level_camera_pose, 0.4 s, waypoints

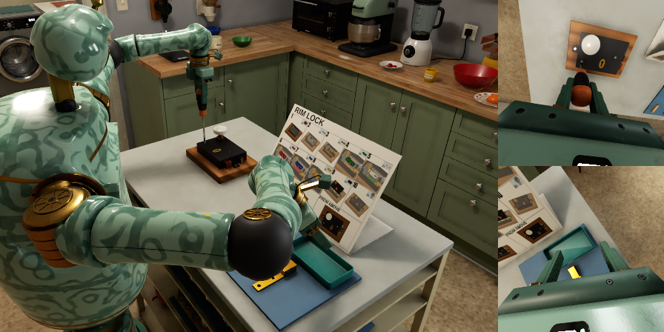R 162 624 739, 56 81 16, 26 1 -97, 70. L -163 555 1374, 0 100 -1, 55 -1 -84, 28. Base. Camera 797, 0 52 86, 100 0 0
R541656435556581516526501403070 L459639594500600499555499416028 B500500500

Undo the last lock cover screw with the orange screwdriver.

L460639594500600499466499406000
